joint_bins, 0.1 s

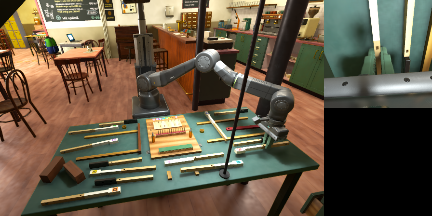R joints -46 72 28 0 80 -44, 622 488 781, 0 -1 -100, -100 0 0, 9. Torso joints 355. Base. Camera 1131 -67 1323, -86 13 -49, 16 99 -3

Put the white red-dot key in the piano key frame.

128 121 132 128 131 135 0 128 128 128 128
